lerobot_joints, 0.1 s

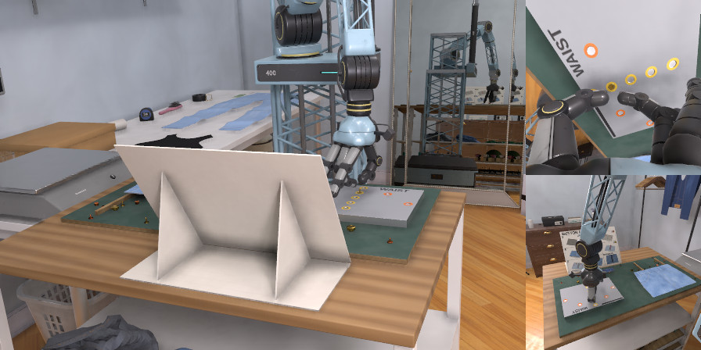R joints -41 47 -7 108 6 23 54, 591 358 53, 6 -2 -100, 91 -40 6, 13, tips 0 -19 158, 30 121 160, 0 17 160, -30 119 162. Torso joints 580. Base. Camera 1952 777 520, -86 -43 -29, -43 90 -7
{"j1.pos": -40.7, "j2.pos": 47.4, "j3.pos": -7.1, "j4.pos": 107.7, "j5.pos": 5.8, "j6.pos": 23.4, "j7.pos": 54.4, "grip.pos": 8, "thumb_x.pos": 0.0, "thumb_y.pos": -19.2, "thumb_z.pos": 157.9, "index_x.pos": 30.3, "index_y.pos": 120.6, "index_z.pos": 160.2, "middle_x.pos": 0.0, "middle_y.pos": 16.7, "middle_z.pos": 160.4, "ring_x.pos": -30.3, "ring_y.pos": 118.6, "ring_z.pos": 162.4, "t1.pos": 580.0, "forward.pos": 0.0, "left.pos": 0.0, "turn_left.pos": 0.0}

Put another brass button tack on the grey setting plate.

{"j1.pos": -37.9, "j2.pos": 44.3, "j3.pos": -6.8, "j4.pos": 111.6, "j5.pos": 5.2, "j6.pos": 22.4, "j7.pos": 52.0, "grip.pos": 9, "thumb_x.pos": 0.0, "thumb_y.pos": -19.6, "thumb_z.pos": 157.2, "index_x.pos": 30.3, "index_y.pos": 123.7, "index_z.pos": 157.4, "middle_x.pos": 0.0, "middle_y.pos": 16.9, "middle_z.pos": 160.4, "ring_x.pos": -30.3, "ring_y.pos": 123.2, "ring_z.pos": 158.2, "t1.pos": 580.0, "forward.pos": 0.1, "left.pos": 0.0, "turn_left.pos": 0.0}
